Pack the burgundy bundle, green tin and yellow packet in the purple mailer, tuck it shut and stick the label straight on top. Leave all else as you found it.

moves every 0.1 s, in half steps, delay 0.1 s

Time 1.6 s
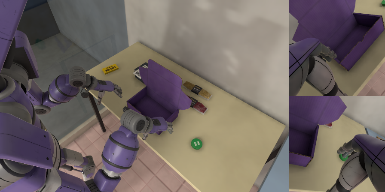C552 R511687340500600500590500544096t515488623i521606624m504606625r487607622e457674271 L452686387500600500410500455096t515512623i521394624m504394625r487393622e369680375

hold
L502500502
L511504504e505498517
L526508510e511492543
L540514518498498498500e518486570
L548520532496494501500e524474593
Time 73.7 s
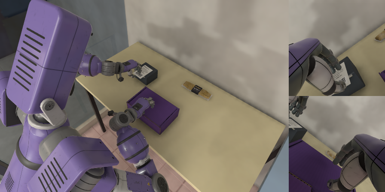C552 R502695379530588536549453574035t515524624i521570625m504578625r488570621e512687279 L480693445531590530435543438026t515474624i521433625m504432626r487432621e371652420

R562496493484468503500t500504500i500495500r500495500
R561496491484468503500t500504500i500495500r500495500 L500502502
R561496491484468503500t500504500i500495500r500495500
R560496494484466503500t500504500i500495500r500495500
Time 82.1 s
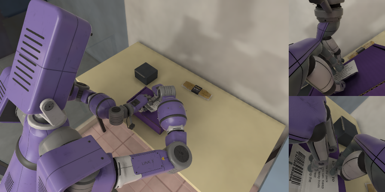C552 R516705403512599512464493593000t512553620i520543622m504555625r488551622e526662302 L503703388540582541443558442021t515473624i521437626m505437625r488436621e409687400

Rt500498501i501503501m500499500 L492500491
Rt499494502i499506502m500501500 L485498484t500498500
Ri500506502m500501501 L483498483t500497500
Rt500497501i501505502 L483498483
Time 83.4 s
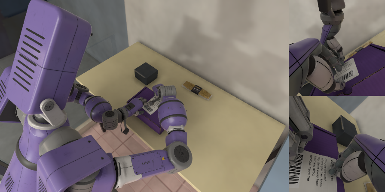C552 R517705403512598512465493593000t512549621i523544623m503554626r488551622e526662302 L496701382541582541443558442019t515471625i521436625m504436625r488436621e407688398

R494514487i503506502 L428474563498500502500r500490500e415462549
R484512476 L429474569e411450550
R471512462 L433476572496498503500e410444544
R463512452 L434480576495496505500e409438536
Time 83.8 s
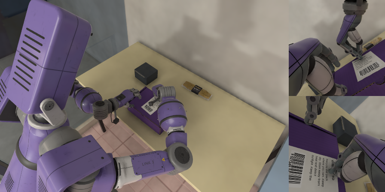C552 R515705401512598513465493593000t511549621i524546624m501556627r488551622e527662298 L481696396540583540442556441045t515483625i521423625m504423625r488423622e385678410

R459514448498500500500 L438482576495496505500e412432529
R457514449i501504501 L438482578497496505500e410424522
R454514447m501499499 L438480578495496505500e411418513
R459506448t500498500 L442482573495496505500e418420506
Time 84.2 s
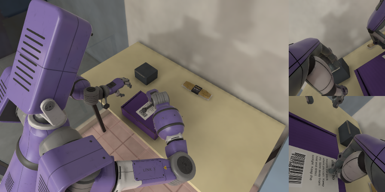C552 R507705391513598513465492593000t510548622i524546624m501557627r488551622e528664290 L468692412536585538442552438045t515483625i521423625m504423625r488423622e366662415

R479470461t500491502i502509503m500503500r499506501 L461488547
R507432472496502503500t500478502i502521504m500512500r500513501
R546428464499508506500t501472501i502525502m501515499r500523500
R574460445500512510500t502478500i499522500m501516499r501517499
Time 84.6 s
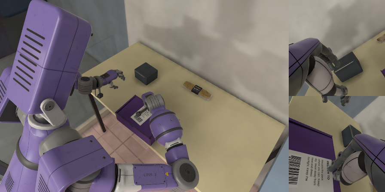C552 R504698385512598512465493594005t510538623i525554627m502561627r487557622e530661286 L461690420534587537442550436045t515483625i521423625m504423625r488423622e360656415

R590476432500514512500t502488500i498514498m502510499r500511499e512466415
R588482432498514511500t502496500i497508498r500506500
R590482432498514511500
R588486434500512510500t501500500
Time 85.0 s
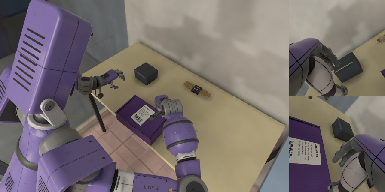C552 R522691370505599511476491597046t513516624i523577626m504577626r488577622e532653267 L461690420534587537442550436045t515483625i521423625m504423625r488423622e360656415

R592484431500514510500t501500501i499500500
R582486437498512511500
R552490461499508506500
R518498487t501500500
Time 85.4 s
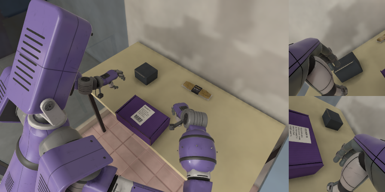C552 R540687356499599510486490598046t513516624i522577626m504577626r488578622e531649256 L461690420534587537442550436045t515483625i521423625m504423625r488423622e360656415

Ri499500500
hold
R493502497500498500500t501503500i499496500m500497500r500497500
R459508487504486497500t501509500i500490500m500491500r500491500
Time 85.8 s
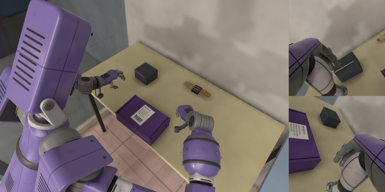C552 R541688356499599511486489598046t514516624i521577626m504577626r488578622e531649256 L461690420534587537442550436045t515483625i521423625m504423625r488423622e360656415

R421516477509476494500t501512500i500487500m500487500r500488500
R402522472511470494500t500511500i500486500m500487500r500487500e484496456
R398522471511468494500t500510500i500493500m500494500r500492500e485494460 L504500499500502502500t500494500i500503500m500503500r500503500
R398522471511466494500t500503500i500495499m500494499r500494500e486494464 L525504494499512506500t500492500i500505500m500505500r500505500
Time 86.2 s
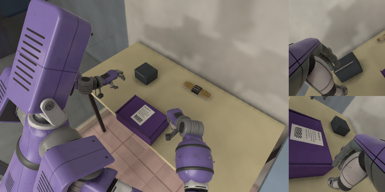C552 R525691351501599517469484594018t515529624i521562626m504563626r488563622e528649247 L461690420534587537442550436045t515483625i521423625m504423625r488423622e360656415

R397522469511466494500t500503500 L551506487500526512500i500505500m500505500
R403522470511468494500t500502499i500497499m500499499 L560506484501532516500t500494500i500505500m500505500r500505500
R402524472511468494500t501512497i500492498m500498499 L562504481499534518500t500495500i500505500m500505500r500505500
R403526476511468496500t500501500i500501500m500501500 L562504481499534516500t500495500i500505500m500505500r500505500
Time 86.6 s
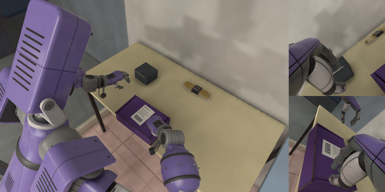C552 R503696345501597525446479582010t515534624i521558625m504560625r488559622e525649241 L471691417531590531427544448029t515474625i521430626m504430625r488429622e368657417

R405532480511468496500t501508498i500497499m500497500 L564506483501534516500t500495500i500505500m500505500r500505500
R416548496508478497500t499497501i500504501m500499501 L564506483501532516500t500495500i500506500m500505500r500505500
R428566517502488498500t500503499i500498500m500499500 L564506483499532516500t500495500i500506500m500505500r500505500
R445574532500496500500t499496501i500503501m500501500 L562506483499534516500t500495500i500506500m500505500r500505500e561486514
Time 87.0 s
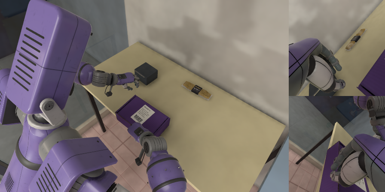C552 R484704343499595531431477569003t516539623i521556625m504558625r488559622e524657244 L485693413526593524411533468016t515468625i521437626m504436625r488436622e380658420

R462572541t500497501 L562504483501534516500t500495500i500506500m500505500r500505500e563482513
R491546544 L562504481501534516500t500494500i500506500m500505500r500505500e567482511
R520518543t500498501e507516539 L564506481499532516500t500494500i500506500m500505500r500505500e570482506
R534502545e512500536 L564506483499532516500t500494500i500506500m500505500r500505500
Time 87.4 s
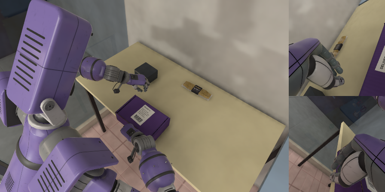C552 R479716352498595531431476568008t515536624i521558625m504559625r488559622e523668254 L498694409520596519403522492003t515462625i521444626m504443625r488442622e395654422

R538500546 L564506483499534516500m500505500r500505500
R538502544 L562506483501534516500t500497499i500503499m500501500r500504500
R538500544r500500499 L560504482500530514500t501492497i499506498m500502499
R538500544 L538504487499520508500
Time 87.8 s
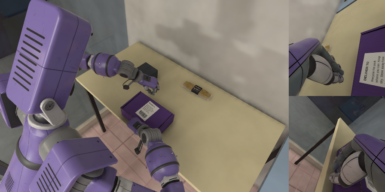C552 R486717361498595531431477568009t515535624i521558625m504559625r488559622e525668262 L511696405512598515402509515000t515458625i521448626m504447625r488448622e411650421

R536500543 Lt501495498i499504498
R521500527
Rr499500500
Rr500500501 L500500500
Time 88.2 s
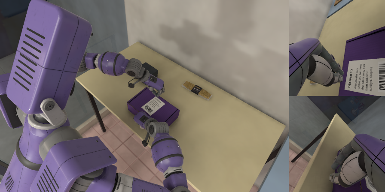C552 R492717368498595531431476568009t515535624i521558625m504559625r488559621e525669266 L514696404510599514403507521000t515457624i521448626m504448625r488449622e413650420

Li500504499
Lt501496499
L500500500
L504518497500504500500
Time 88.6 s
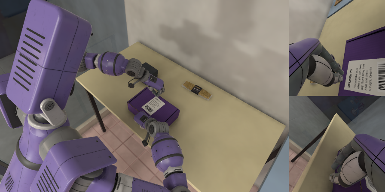C552 R492717368499595531431477568009t515535624i521558625m504559625r488559622e525669266 L514696404510599514403507521000t515457624i521448626m504448625r488449622e413650420

L508548490500510502500
L503560483500512502500
L490542475
L474520470
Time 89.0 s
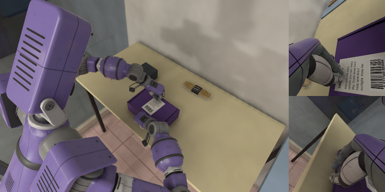C552 R492717368499595531431477568009t515535624i521558625m504559625r488559622e525669266 L515705401510599513404506527000t514457624i521448626m504448625r488449622e415653419

L463512462500500500500t501493497i500505498
L458512458t502486495i500509497m500503499
L458512458t503482493i499511495m500504498e474506504
L458512458e476504504
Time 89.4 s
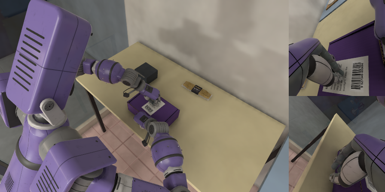C552 R492717368499595531431476568009t515535624i521558625m504559625r488559622e525669266 L507705393512598513404508527000t514455624i522449626m504448625r488449622e408656419

L458510458
L462488470t503488495i499508497m500501499r499498500
L473446495498498502500t502504500i500495500m500490501r499490501
R506484487t500494500i500506500m500506500r500506500 L473424529496496501500t501522501i501483501m500483501r500479501
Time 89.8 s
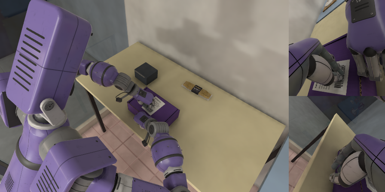C552 R492717368499595531431476568009t515535624i521558625m504559625r488559622e525669266 L500701387511599513404507527000t514455623i521447626m504446625r487445622e404654421

R514456461t500489500i500512500m500511500r500510500 L454444561492492501500t501529501i501480500m500480501r501483500
R531440446496506503500t500484500i500516500m500516500r500512500 L437468582490488500500t500523501i500481500m500484500
R555444452491516506500t500487500i500512500m500512500r500511500 L432480589490486500500t500511500i499490499r500492499e406470508
R574450461487522508500i500507500r500509500 L431482591490486500500
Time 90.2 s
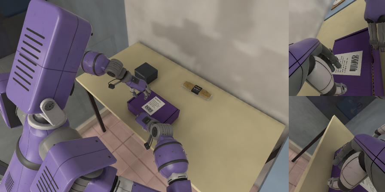C552 R499706359499596529435477573039t515520625i521574625m504574625r488572622e527661256 L488692402511599508402509519043t515482625i521425626m504424626r488427622e388647424

R582456468485524509500 L432484589488486500500
R586456467485524509500 L432484589488486500500
R584456467487524508500 L432484589490486500500
R586456467487524506500 L447488570492490501500
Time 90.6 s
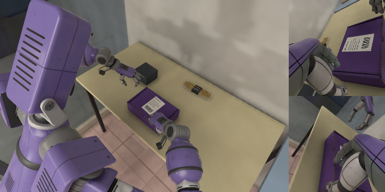C552 R516697351497598520450481585045t515517624i521577625m504576625r488577622e528652249 L474688421511599501401511508045t515483625i521424625m504423625r488423622e370643422

R584458467485522507500e503464483 L473494533496496501500
R567466474489518506500
R532482486
R508496497498502500500
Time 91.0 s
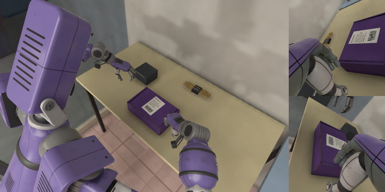C552 R529690346495599513462486591045t515517624i521577625m504576625r488577622e528647247 L470688425511599499401511506045t515483625i521424625m504423625r488423622e368642421

hold
hold
hold
hold
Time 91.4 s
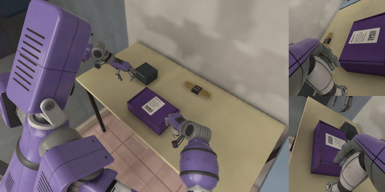C552 R529690346495599513462486591045t515517624i521577625m504576625r488577622e528647247 L470688425511599499401511506045t515483625i521424625m504423625r488423622e368642421

hold
hold
hold
hold
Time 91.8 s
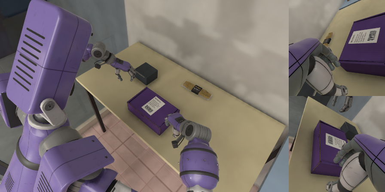C552 R529690346495599513462486591045t515517624i521577625m504576625r488577622e528647247 L470688425511599499401511506045t515483625i521424625m504423625r488423622e368642421

hold
hold
hold
hold
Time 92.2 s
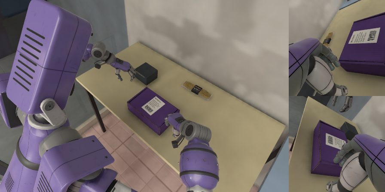C552 R529690346495599513462486591045t515517624i521577625m504576625r488577622e528647247 L470688425511599499401511506045t515483625i521424625m504423625r488423622e368642421

done
